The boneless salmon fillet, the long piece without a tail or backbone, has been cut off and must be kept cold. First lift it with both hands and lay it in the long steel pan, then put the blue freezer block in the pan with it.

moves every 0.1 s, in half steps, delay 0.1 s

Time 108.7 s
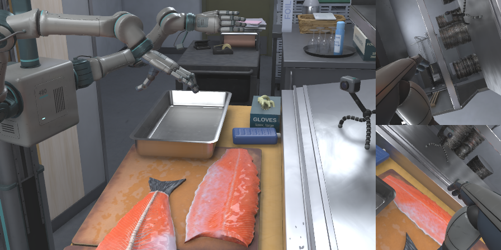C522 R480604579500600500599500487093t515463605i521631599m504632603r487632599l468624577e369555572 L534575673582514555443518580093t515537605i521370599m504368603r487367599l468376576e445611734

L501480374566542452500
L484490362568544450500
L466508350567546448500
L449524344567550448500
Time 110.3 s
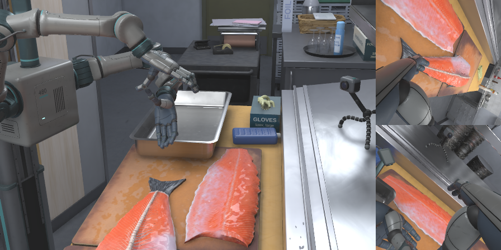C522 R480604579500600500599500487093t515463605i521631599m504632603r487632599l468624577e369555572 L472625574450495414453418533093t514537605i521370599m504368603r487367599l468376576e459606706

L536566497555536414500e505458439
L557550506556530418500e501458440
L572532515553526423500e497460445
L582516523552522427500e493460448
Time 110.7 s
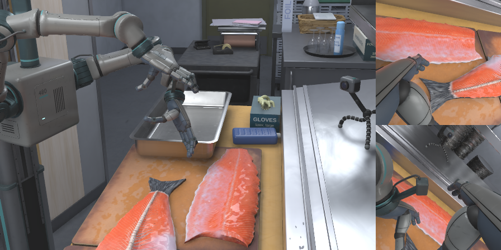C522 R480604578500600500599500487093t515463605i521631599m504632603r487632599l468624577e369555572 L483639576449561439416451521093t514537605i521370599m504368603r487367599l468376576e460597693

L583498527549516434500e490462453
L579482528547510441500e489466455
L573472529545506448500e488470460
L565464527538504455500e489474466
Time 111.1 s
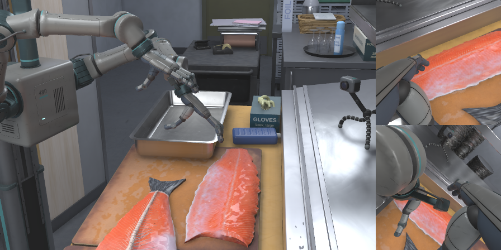C522 R480604578500600500599500487093t515463605i521631599m504632603r487632599l468624577e369556572 L502638583481594472403486518093t515537605i521370599m504368603r487367599l468376576e457590684

L556462525533502461500e489478472
L542464520527500468500e490482476
L533468516523500476500e491486480
L524474513516500482500e495490487
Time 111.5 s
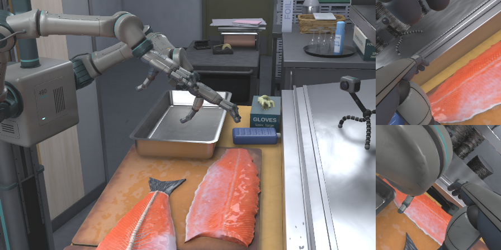C522 R480604579500600500599500487093t515463605i521631599m504632603r487632599l468624577e369555572 L513630589506600493402507518093t515537605i521370599m504368603r487367599l468376576e455586679

L515484509510500489500
L507492504
L502498501502500500500
hold
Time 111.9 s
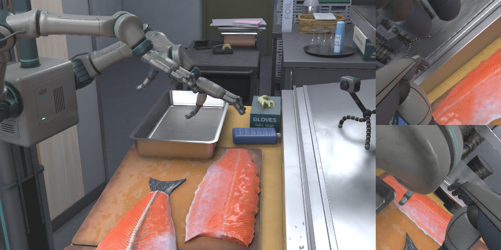C522 R480604579500600500599500487093t515463605i521631599m504632603r487632599l468624577e369555572 L516627590511599498402511518093t515537605i521370599m504368603r487367599l468376576e454585677

L498502499
Rt500501500i500498501m500499501r500499501l501499502 Lt500499500i500502501m500501501r500501501l500501502
R501506487500500498500t500502502r500498502 L508502492t500498502r500505505l501504505
R505518470499502496500t500505504i500497502m500498501 L524502482t500491507i500505504m500503502
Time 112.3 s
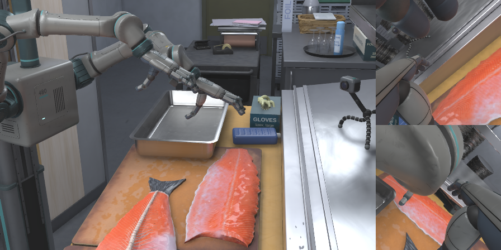C522 R480604578501600499599499487093t515464605i521629600m504631604r487631600l468623578e369555571 L516628590511599498402511518093t514536606i521371600m504369604r487369601l468377578e454585676

R510532448498504492500t500502502i500499501 L538516470t501496503i500501501m500501501l501502503
R512542431500504490500t500504503i500498502m500498501 L544536462500498498500t501489507i500504503m500504502
R513548420499506488500t500498498i500501500m500500501 L539560467t500499501i500500501m500501501e505542455
R514550414499506486500 L531576476498500499500t500493504i500504503m500503502e510546467
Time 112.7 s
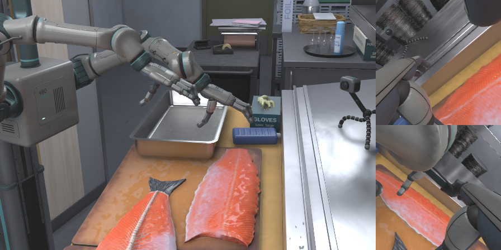C522 R483613563508600498598492484093t515467608i521627602m504630605r487630601l469623579e369558566 L525635583511599499402511517093t515527612i521375603m504372605r487372604l469379581e455592666

R514550416497506486500 L523580484t500506496i500500501m500501502e507542480
R514550414497506486500 L514574490e506534484
R513548420497504486500 L507560494e506526490
R510546423499504488500 L505548497
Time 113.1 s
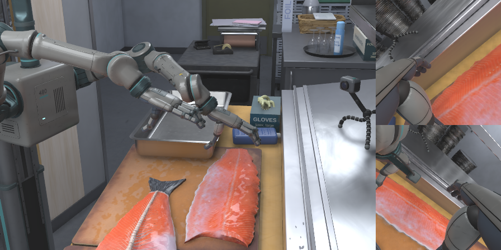C522 R486624545518598496596482480093t515464606i521629601m504630605r487630601l469623579e370562558 L529651580511599498402511517093t515532609i521375604m504373607r487372604l469379581e456600662

R509538438500504490500 L501530498
R507528455498504492500 L500512500
R503516472497504495500
hold
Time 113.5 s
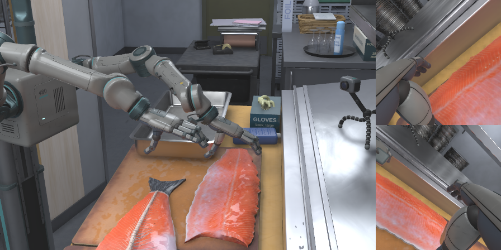C522 R488630534523597495595476478093t515464606i521629601m504630605r487630601l469623579e371566554 L529655580511599497402511517093t515533608i521375604m504373607r487372604l469379581e457601662

R500500500
hold
hold
L500510500500500502500
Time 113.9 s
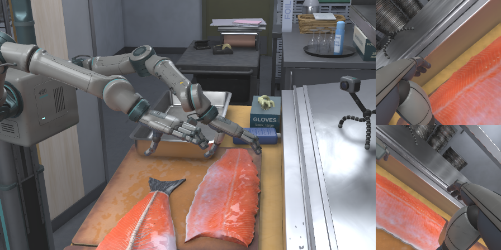C522 R488630534523597494594476478093t515464606i521629601m504630605r487630601l469623579e371566554 L529655580511599497402511517093t515533608i521375604m504373607r487372604l469379581e457601662

L500524500501500504500
L500538500501498506500
L500546500502498508500
L500550500502498508500
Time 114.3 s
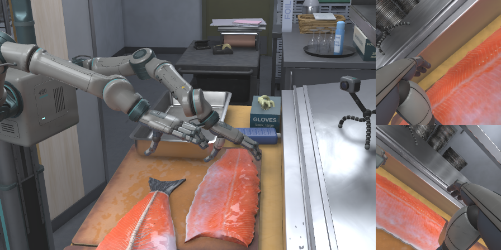C522 R488630534523597494594476478093t515464606i521629601m504630605r487630601l469623579e371566554 L529662580507600499402507516093t515533608i521375604m504373607r487372604l469379581e457605659

L500550500502498508500
L494544500500500508500
L486532501500500508500e503520505
L484520504501500506500e504510507
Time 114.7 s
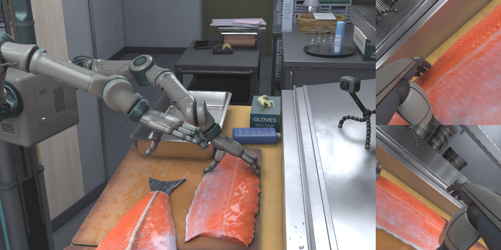C522 R488630534523597494594476478093t515464606i521629601m504630605r487630601l469623579e371566554 L527671580501600499401501516093t515533608i521373603m504372607r487372604l469379581e457609658

L484518502501500506500e501504504
L488516501t500498501e501502504
L492514500m500504503
Li500503502m500504502r500505504l501504505
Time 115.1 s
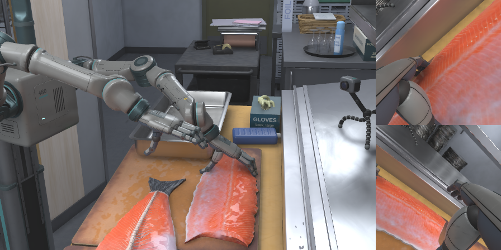C522 R488630534524597494594476478093t515464606i521629601m504630605r487630601l469623579e371566554 L526672580499600500401499515093t515534607i521373603m504368605r487372604l469379581e457609659

Lt500496503i500504503m500505502r500506505
Lt500495504i500505503
L496510499t500489507i500507504m500506503
L496508499t500481512i500511506m500508504
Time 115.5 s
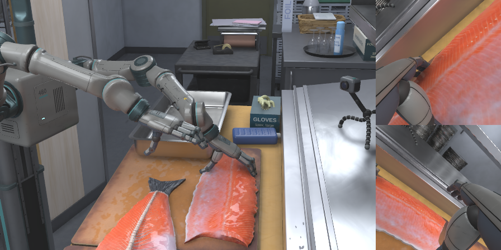C522 R488630534523597494594476478093t515464606i521629601m504630605r487630601l469623579e371566554 L525672580499600500401499515093t515533608i520376604m504371605r487374606l470383586e457609659

L498504499t501476513i500512506m500509504
L500500498t501476512i500512506m500508504r500505503l501502502
L502500500t501476511i501511505m500507504r500505503l501503503
L502500500t501479509i501509504
